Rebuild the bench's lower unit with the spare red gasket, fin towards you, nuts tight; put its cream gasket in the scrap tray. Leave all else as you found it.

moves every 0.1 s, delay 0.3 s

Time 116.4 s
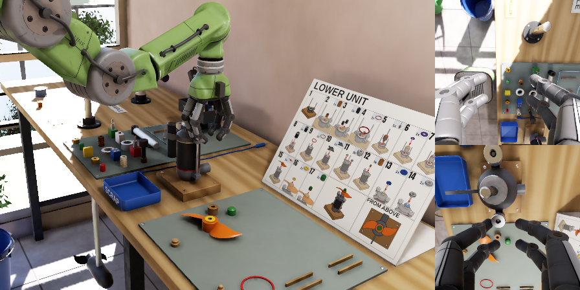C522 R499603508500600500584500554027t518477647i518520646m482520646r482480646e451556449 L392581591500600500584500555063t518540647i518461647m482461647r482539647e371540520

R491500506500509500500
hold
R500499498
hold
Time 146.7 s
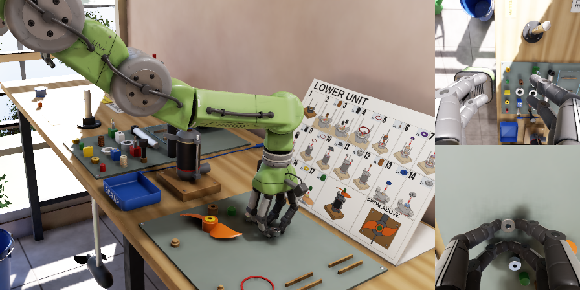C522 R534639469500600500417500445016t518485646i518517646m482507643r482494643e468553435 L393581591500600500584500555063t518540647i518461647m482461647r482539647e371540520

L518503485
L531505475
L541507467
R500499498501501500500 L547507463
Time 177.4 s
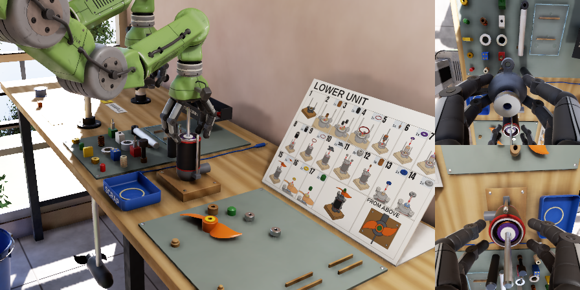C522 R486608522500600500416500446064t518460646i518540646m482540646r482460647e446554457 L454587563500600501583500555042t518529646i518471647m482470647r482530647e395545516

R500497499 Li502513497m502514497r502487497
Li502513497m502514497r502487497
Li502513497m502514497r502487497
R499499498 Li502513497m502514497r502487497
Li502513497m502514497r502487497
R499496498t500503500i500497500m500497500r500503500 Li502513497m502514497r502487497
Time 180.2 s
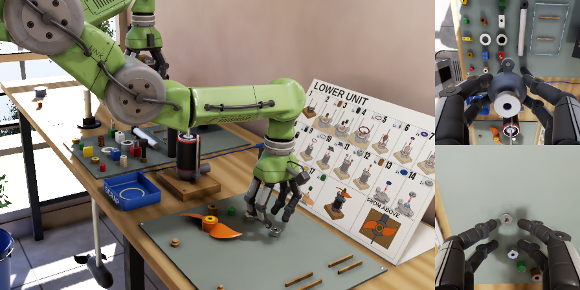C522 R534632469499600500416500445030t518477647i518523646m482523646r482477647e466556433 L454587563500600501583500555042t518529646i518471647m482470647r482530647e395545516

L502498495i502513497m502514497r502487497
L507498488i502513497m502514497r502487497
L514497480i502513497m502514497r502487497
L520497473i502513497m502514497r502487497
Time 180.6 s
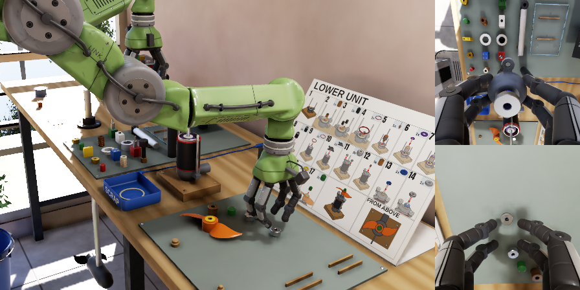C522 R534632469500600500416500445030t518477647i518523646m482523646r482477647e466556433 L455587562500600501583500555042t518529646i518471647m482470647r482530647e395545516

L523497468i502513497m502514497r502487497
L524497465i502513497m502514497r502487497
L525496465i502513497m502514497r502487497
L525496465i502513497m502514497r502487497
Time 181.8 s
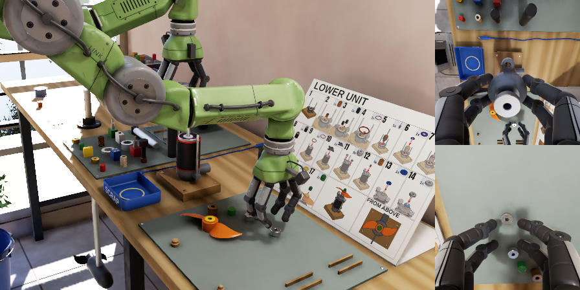C522 R534632469500600500416500445030t518477647i518523646m482523646r482477647e466556433 L485587524500600500584500555042t518529646i518471647m482470647r482530647e412543504

Li502513497m502514497r502487497
Li502513497m502514497r502487497
L498499500i502513497m502514497r502486497
Li502513497m502514497r502486497
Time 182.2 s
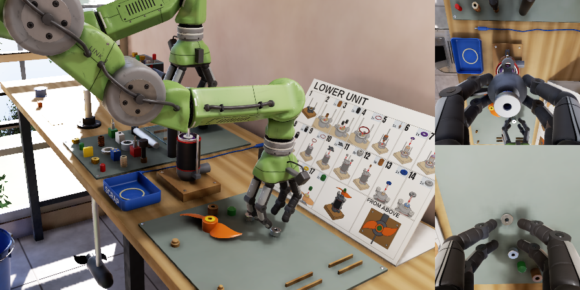C522 R534632469500600500416500445030t518477647i518523646m482523646r482477647e466556433 L487587522500600500584500555042t518529646i518471647m482470647r482530647e413543503

Li502513497m502514497r502487497
L498499500i502513497m502514497r502487497
Li502513497m502514497r502487497
Li502513497m502514497r502487497
Li502513497m502514497r502487497
Li502513497m502514497r502487497
L498499500i502513497m502514497r502487497
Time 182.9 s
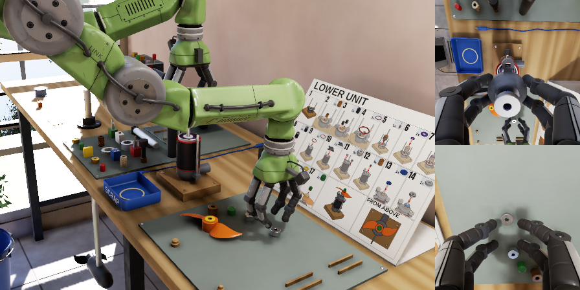C522 R534632469500600500416500445030t518477647i518523647m482523646r482477647e466556433 L486588522500600500584500555042t518529646i518471647m482470647r482530647e413544503

L498500500i502513497m502514497r502487497
L498502500i502513497m502514497r502487497
L498505500i502513497m502514497r502487497
L498508500i502513497m502514497r502487497
L499509500i502513497m502514497r502487497
L499508500i502513497m502514497r502487497
L499508500i502513497m502514497r502487497
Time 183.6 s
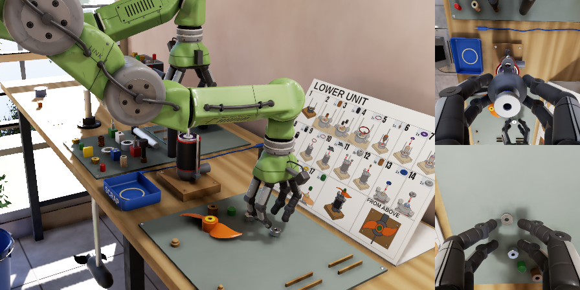C522 R534632469500600500416500445030t518477647i518523646m482523646r482477647e466556433 L486589522500600500584500555042t518529646i518471647m482470647r482530647e413545503

L498509500i502513497m502514497r502487497
L498509500i502513497m502514497r502487497
L498509500i502513497m502514497r502487497
L499508500i502513497m502514497r502487497
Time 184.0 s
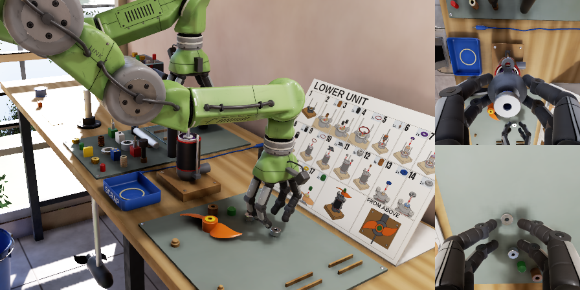C522 R534632469500600500416500445030t518477647i518523646m482523646r482477647e466556433 L486594522500600500584500555042t518529646i518471647m482470647r482530647e412547503

L499509500i502513497m502514497r502486497
L499508500i502513497m502514497r502487497
L498509500i502513497m502514497r502487497
L498508500i502513497m502514497r502487497
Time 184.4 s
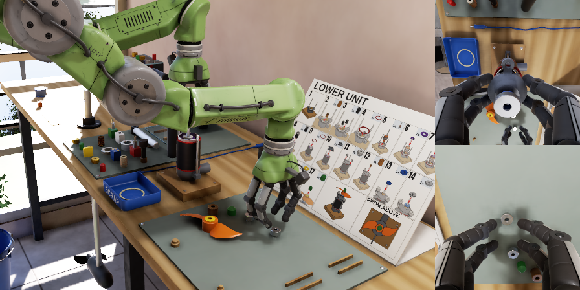C522 R534632469500600500416500445030t518477647i518523646m482523646r482477647e466556433 L486598522500600500584500555042t518529646i518471647m482470647r482530647e412549503

L498509500i502513497m502514497r502486497
L499509500i502513497m502514497r502486497
L499509500i502513497m502514497r502487497
L498508499i502513497m502514497r502487497
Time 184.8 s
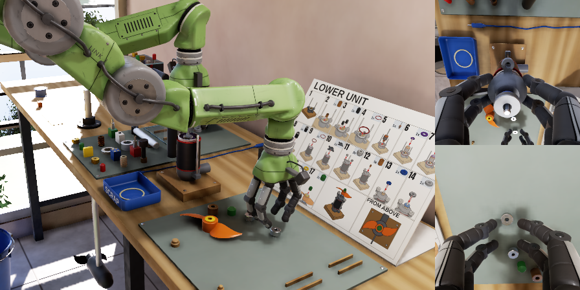C522 R534632469500600500416500445030t518477647i518523646m482523646r482477647e466556433 L486602522500600500584500555042t518529646i518471647m482470647r482530647e412550503

L498507500i502513497m502514497r502487497
L498507500i502513497m502514497r502487497
L499506500i502513497m502514497r502487497
L499503500i502513497m502514497r502487497
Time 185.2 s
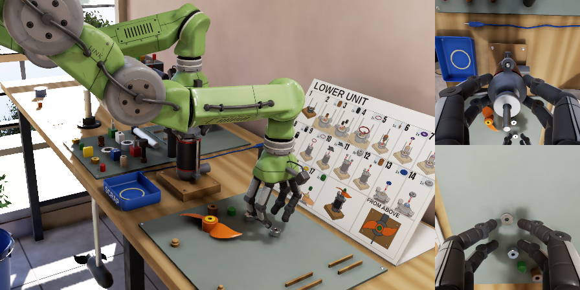C522 R534632469500600500416500445030t518477647i518523646m482523646r482477647e466556433 L486606522500600500584500555042t518529646i518471647m482470647r482530647e411552503

Li502513497m502513497r502487497
Li502513497m502513497r502487497
Li502513497m502514497r502487497
Lt500494499i501510498m501510498r501490498
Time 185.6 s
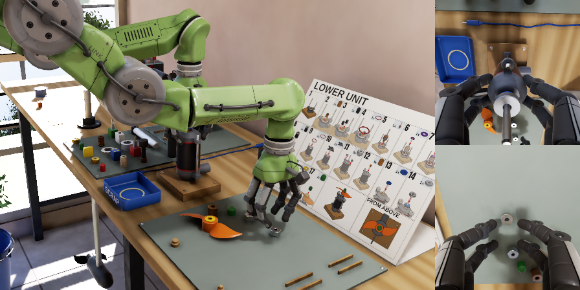C522 R534632469500600500416500445030t518477647i518523646m482523646r482477647e466556433 L486608522500600500584500555042t518529646i518471647m482470647r482530647e411552503

Lt500498499i500503499m500504499r500497499
Lt500501500i500499500m500499500r500501500
Lt500501500i500499500m500499500r500501500
Lt500502500i500498500m500498500r500501500
Lt500502500i500498500m500498500r500502500
Lt500506500i500494500m500494500r500505500
Lt500509500i500491500m500491500r500510500
Lm500493500r500508500
Lr500504500
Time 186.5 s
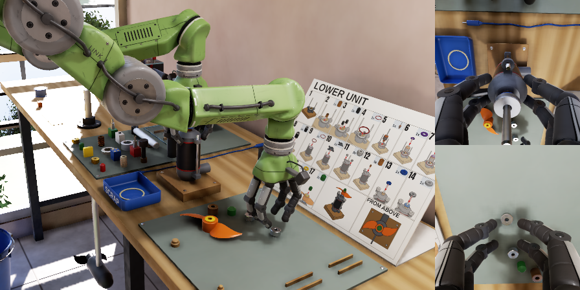C522 R534632469500600500416500445030t518477647i518523646m482523646r482477647e466556433 L486609522500600500584500555049t519532646i518468647m482467647r482533647e411552503

Lm500499500
hold
hold
hold
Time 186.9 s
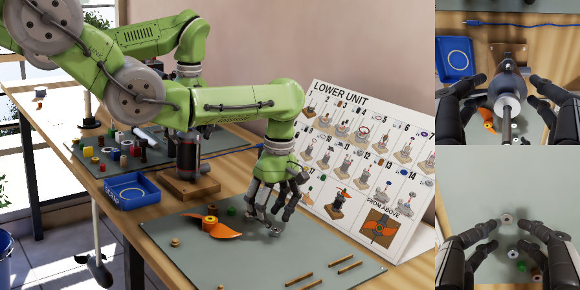C522 R534632469500600500416500445030t518477647i518523646m482523646r482477647e466556433 L486609522500600500584500555065t519541646i518459647m482459647r482541647e411552503

L498496500
L498482500
L497467501
L493454507
L486451516
L476462530
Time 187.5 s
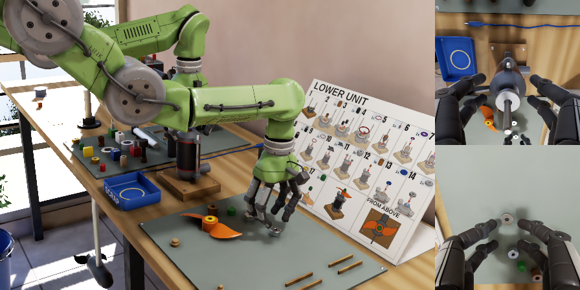C522 R534632469500600500416500445030t518477647i518523646m482523646r482477647e466556433 L486600523501600500584499555065t519541646i518459647m482459647r482541647e411550503

L466479542
L461492549
L460497551
L459499552
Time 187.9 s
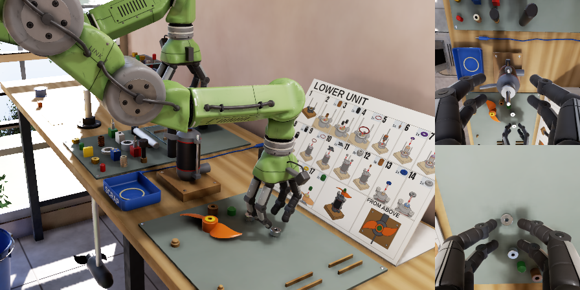C522 R534632469500600501416500445030t518477647i518523646m482523646r482477647e466556433 L477587533501600500584499555065t519541646i518459647m482459647r482541647e407545507

L461500549
L467500541
L474500531
L485500517
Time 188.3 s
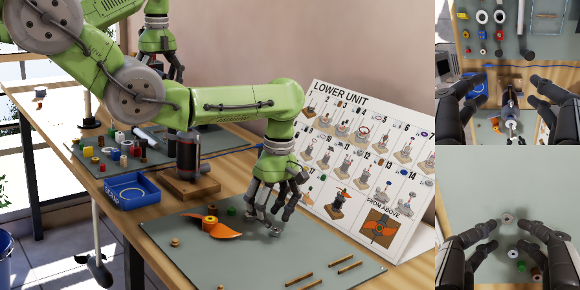C522 R534632469500600500416500445030t518477647i518523646m482523646r482477647e466556433 L459586556501600500584499555065t519541646i518459647m482459647r482541647e398545514

L494499506
hold
hold
hold
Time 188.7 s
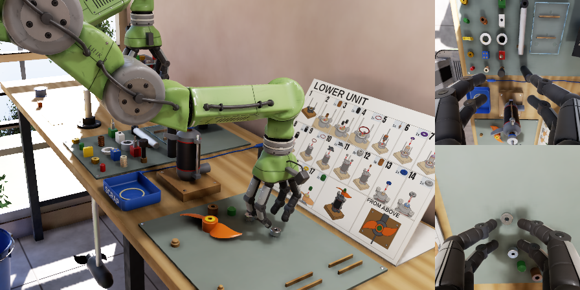C522 R534632469500600500416500445030t518477647i518523646m482523646r482477647e466556433 L454586563501600500584500555065t519541646i518459647m482459647r482541647e395545517

hold
R499507500
R499514500
R499515500
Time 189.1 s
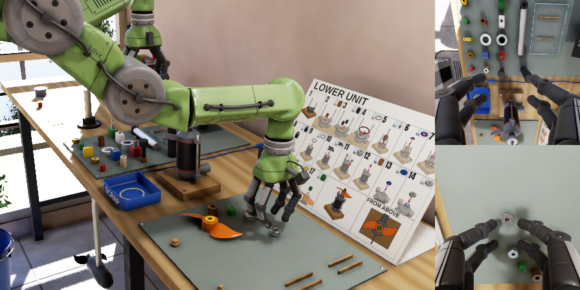C522 R534632469500600500416500445030t518477647i518523646m482523646r482477647e466556433 L454586563500600500584500555065t519541646i518459647m482459647r482541647e395545517

R499511499
R499505499
hold
hold
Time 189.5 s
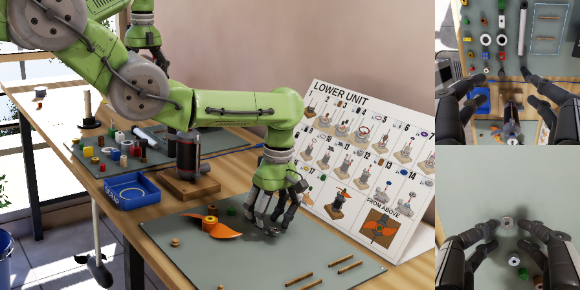C522 R534638469499600500416500445030t518477647i518523647m482523646r482477647e468554434 L454586563500600500584500555065t519541646i518459647m482459647r482541647e395545517

hold
hold
hold
R499501500t500506500i500495500m500495500r500506500
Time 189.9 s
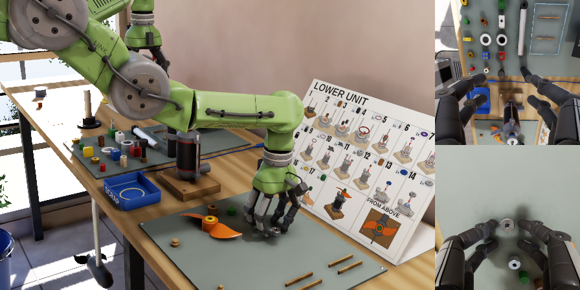C522 R534638469500600500416500445030t518477647i518523647m482523646r482477647e468554434 L454586563500600500584500555065t519541646i518459647m482459647r482541647e395545517

Rt500511500i500489500m500489500r500511500
R499500500t500503499i500496499m500496499r500504499
Rt500506497i500489496m500490496r500510496
R499500499t500511495i500483493m500485493r500515493
Rt500514495i500481493m500483493r500517493
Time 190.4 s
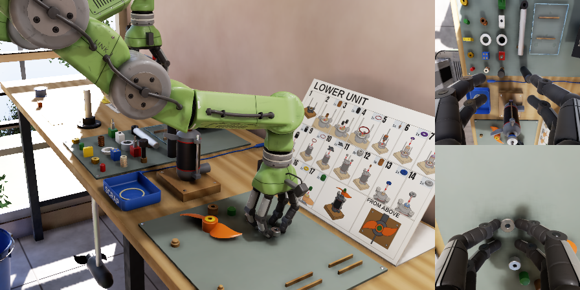C522 R534639469500600500416500445019t518483646i518518646m482516646r482485646e468553435 L454586563500600500584500555065t519541646i518459647m482459647r482541647e395545517

Ri500483493m500489496
R499498499t500513495i500482493
R498494499m500492497
R498490499
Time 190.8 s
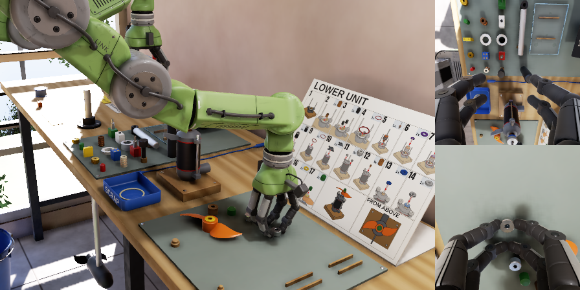C522 R534639469500600500416500445015t518485646i518516646m482506642r482494642e468553435 L454586563500600500584500555065t519541646i518459647m482459647r482541647e395545517

R499486500
R499486499
R499489500
hold
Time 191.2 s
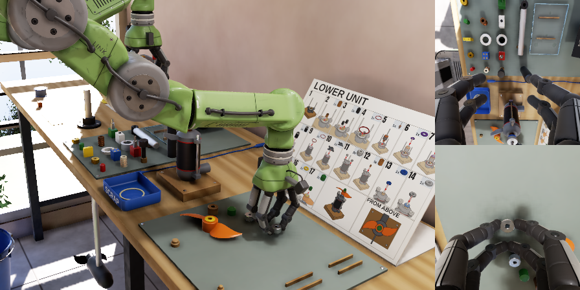C522 R534635469500600500416500445015t518485646i518516646m482506642r482494642e467555434 L454586563500600500584500555065t519541646i518459647m482459647r482541647e395545517

hold
hold
R491490509
R481479519500498500500
R473470529500497500500
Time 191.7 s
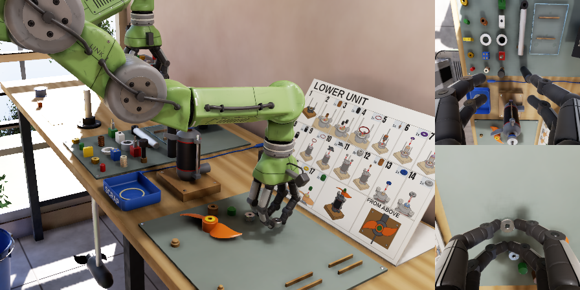C522 R534633470500600500416500445015t518485646i518516646m482506642r482494642e467555434 L454586563500600500584500555065t519541646i518459647m482459647r482541647e395545517

R469466534500496500500
R468463538500494500500
R467463538500493500500
R467462538500493501500
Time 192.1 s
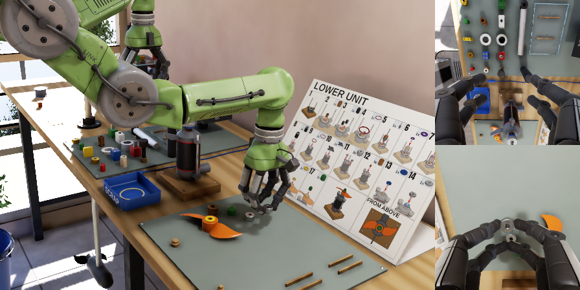C522 R526624478500600501418500443015t518485646i518516646m482506642r482494642e460559437 L454586563500600500584500555065t519541646i518459647m482459647r482541647e395545517

R467463537499493501500
R468462537500493501500
R467463537500493501500
R467463537500492501500
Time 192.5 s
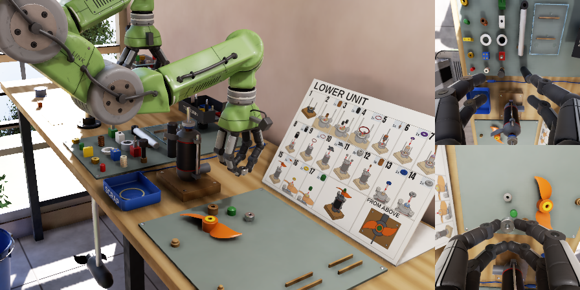C522 R511607496501600500425501434015t518485646i518516646m482506642r482494642e454557443 L454586563500600500584500555065t519541646i518459647m482459647r482541647e395545517

R467464538500492500500
R467467539500493500500e494483526
R465472540500493501500e493483527
R463483541500494501500
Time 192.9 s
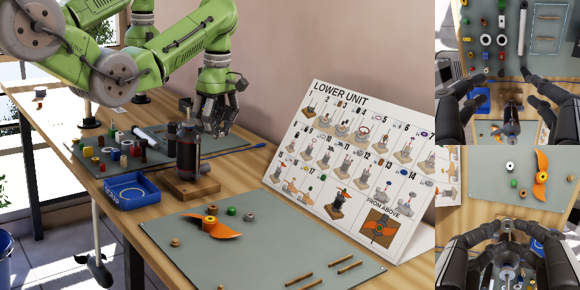C522 R497593511500600500432500426015t518485646i518516646m482506642r482494642e451552453 L454586563500600500584500555065t519541646i518459647m482459647r482541647e395545517

R464497541500494500500
R472521531500495500500
R482537519501496500500
R491538507
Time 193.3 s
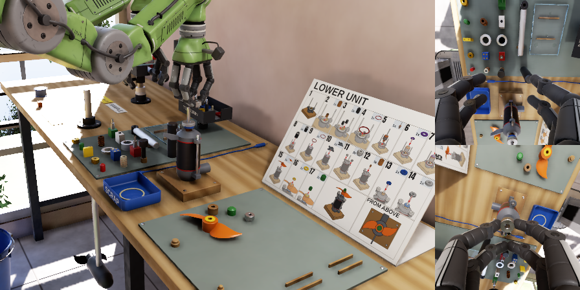C522 R484585526500600500438500421015t518485646i518516646m482506642r482494642e446546464 L454586563500600500584500555065t519541646i518459647m482459647r482541647e395545517

R497526501
R500513498
R500504497501500500500
hold
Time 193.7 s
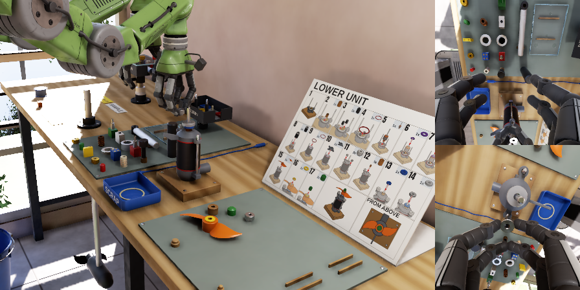C522 R477599534500600499442500418015t518485646i518516646m482506642r482494642e443548465 L454586563500600500584500555065t519541646i518459647m482459647r482541647e395545517

hold
R500499499
hold
R500500498
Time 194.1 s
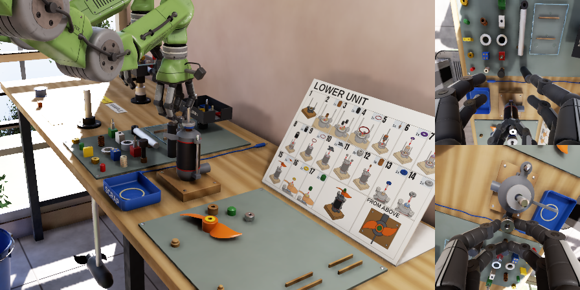C522 R477600534500600500442500418015t518485646i518516646m482506642r482494642e443548465 L454586563500600500584500555065t519541646i518459647m482459647r482541647e395545517

R501501498
R501503498
R500504498
R499506498
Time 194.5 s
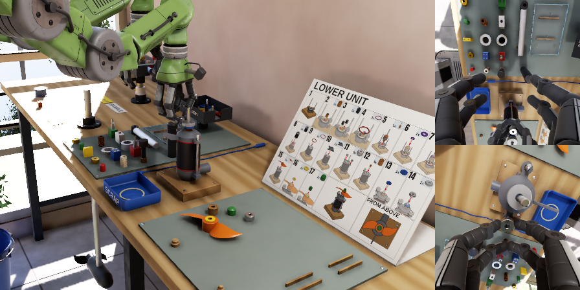C522 R477601534500600500442500418015t518485646i518516646m482506642r482494642e443548465 L454586563500600500584500555065t519541646i518459647m482459647r482541647e395545517

R499505498
R500504499
R500502499
R501501499500506500500
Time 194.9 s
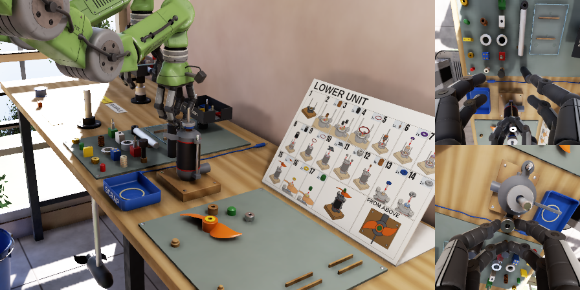C522 R477604534500600500442500418015t518485646i518516646m482506642r482494642e443549464 L454586563500600500584500555065t519541646i518459647m482459647r482541647e395545517

R502500500500516500500
R503500501500523500500
R503500501501526500500
R503500501501527500500
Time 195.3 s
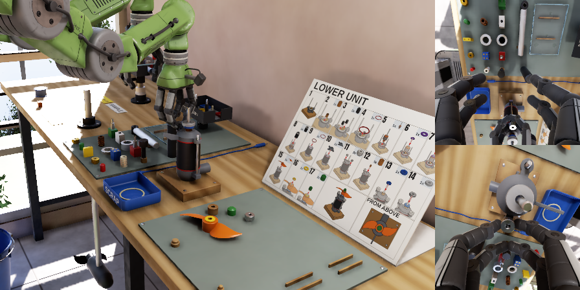C522 R478604534500600500431500428015t518485646i518517646m482506642r482494642e444548465 L454586563500600500584500555065t519541646i518459647m482459647r482541647e395545517

R503500501500527500500
R504500501500526500500
R504500500500526500500
R503500500500521500500
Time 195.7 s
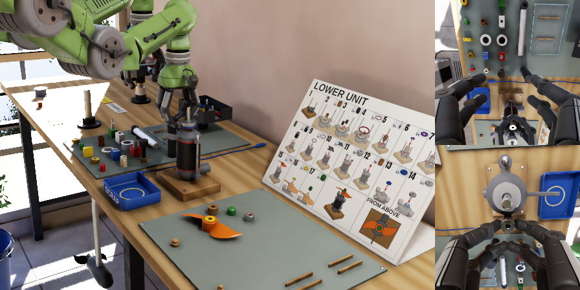C522 R479604535500600500409500459015t518486646i518517646m482506642r482494642e445547466 L454586563500600500584500555065t519541646i518459647m482459647r482541647e395545517

Ri500480492
R500500499501503500500
hold
hold
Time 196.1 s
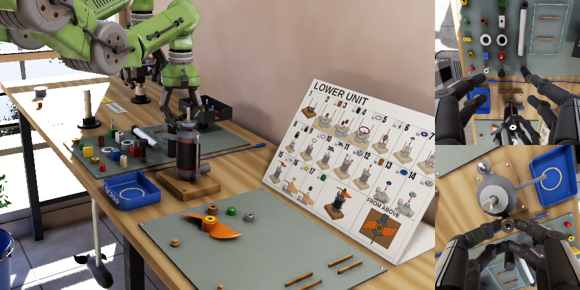C522 R480604536500600499402500481015t518486646i518517646m482506642r482494642e445545467 L454586563500600500584500555065t519541646i518459647m482459647r482541647e395545517

Rt500506498i500490496m500496498r500504498
R499499499500497500500t501500500i500499500m500499500r500501500
R498499498500488500500t500499500i500501500m500501500r500499500
R496498499500479500500t500498500i500501500m500502500r500499500
R493497502500474499500t500498500i500501500m500502500r500498500
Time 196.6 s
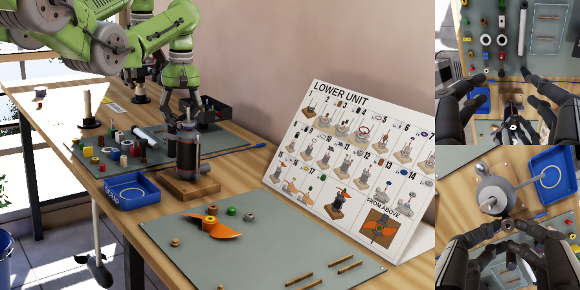C522 R480604536500600500402500481017t518485646i518517646m482506643r482494643e445546467 L454586563500600500584500555065t519541646i518459647m482459647r482541647e395545517

R489496505501475499500t500498500i500502500m500503500r500497500
R484496502501484500500
R483498497t500499500i500501500m500507502r500493502
R491500488t500498500m500508503r500492503
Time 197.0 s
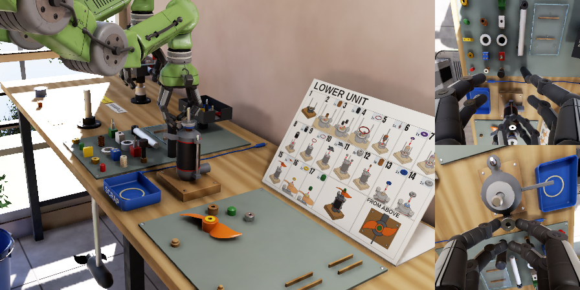C522 R478604537500600500411500454021t519483646i518519646m482508643r482492643e444546467 L454586563500600500584500555065t519541646i518459647m482459647r482541647e395545517

R502499481500500500500r500493502
R511500477m500504501r500496501
R517501477t501506499
R522501489t502511498
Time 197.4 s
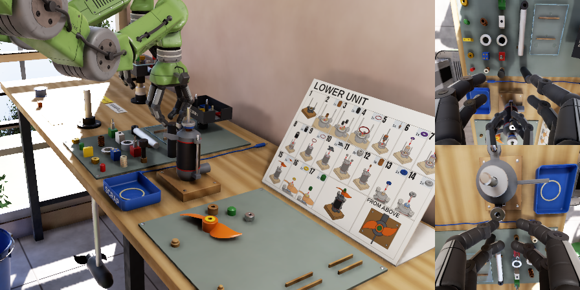C522 R473603535500600501416501446028t517477647i518521647m482516645r482485645e441550464 L454586563500600500584500555065t519541646i518459647m482459647r482541647e395545517

R525499506t501509498
R515498518t500502500m500501501r500499501
R500499522t500499500m500502501r500498501
R490501521
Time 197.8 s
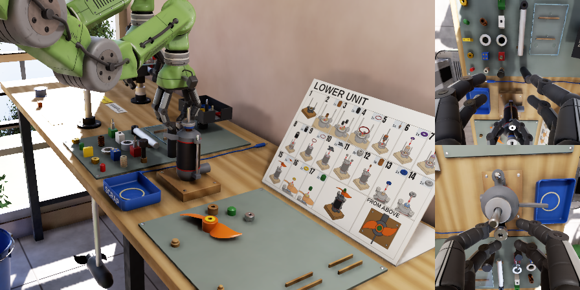C522 R481603530500600501416500446024t519480646i518521647m482518646r482482645e446548464 L454586562500600500584500555065t519541646i518459647m482459647r482541647e395545516

R483498520t500498500i500493499
R477499506i500485498
R473499490i500486497
R484501478i500496499
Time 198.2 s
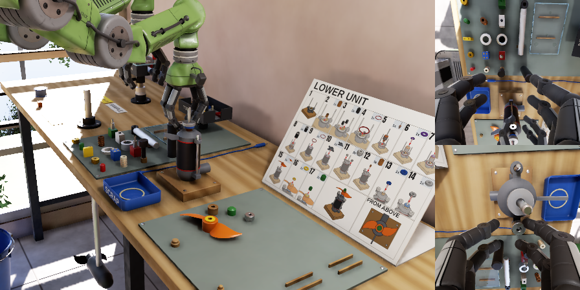C522 R481603538499600499416499446035t519481646i518532648m482520646r482481646e446541470 L454586562500600500584500555065t519541646i518459647m482459647r482541647e395545517

R499499475i500501500r500499500
R510499476i500503501
R515501478t501506499
R521501491t501511498
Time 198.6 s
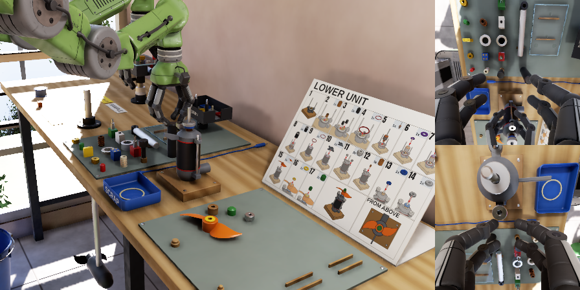C522 R474603535500600501416501445029t517474648i518518646m482520646r482480646e442550464 L453586563500600500584500555065t519541646i518459647m482459647r482541647e395545517

R525499508t501508498
R515498518t500502499
R500500521t500499500
R489501520
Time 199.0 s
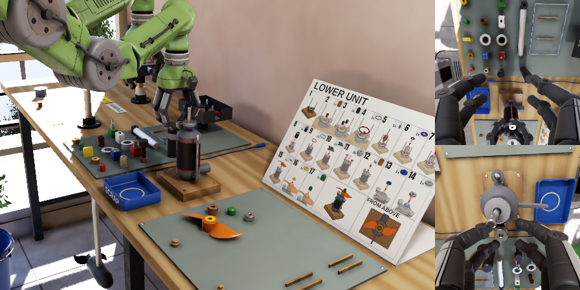C522 R483603532500600500416500446026t519481646i518522647m482520646r482480646e446548464 L454586562500600500584499555065t519541646i518459647m482459647r482541647e395545517

R483498519i500492498
R478499506i500485497
R473499490i500486497
R483500478i500496499
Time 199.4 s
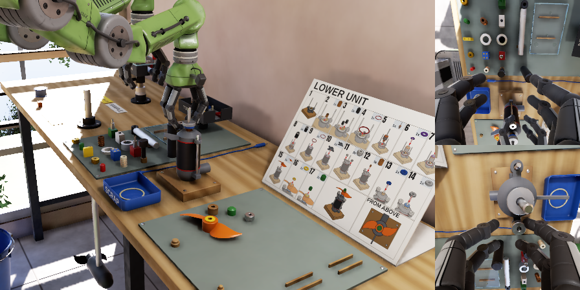C522 R480603539500600500416499446033t518480646i518529648m482520646r482480646e446541470 L454586562500600500584500555065t519541646i518459647m482459647r482541647e395545517

R498499475i500501500
R510499476i500503501
R516501478
R522501491t502511498
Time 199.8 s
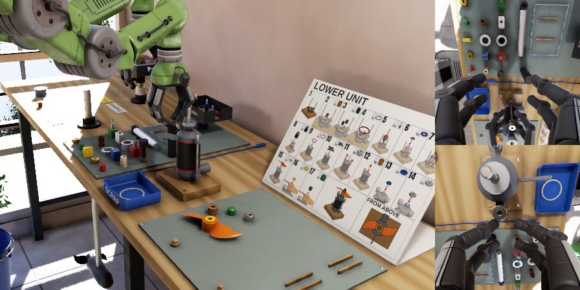C522 R473603536500600501416501446024t518477647i518518646m482520646r482480646e441550464 L453586564500600500584500555065t519541646i518459647m482459647r482541647e395545517

R525499507t501508498
R515499518t500502499
R500500521t500499500
R490501520
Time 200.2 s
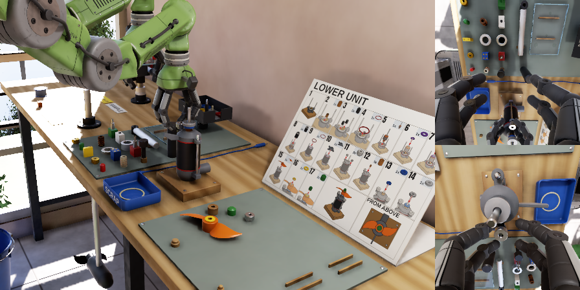C522 R481603531500600501416500446024t519480646i518520647m482520646r482480646e446548464 L454586562500600500584500555065t519541646i518459647m482459647r482541647e395545517

R485498519i500491499
R486499507i500485497
R487499493i500485496
R491500489i500493498
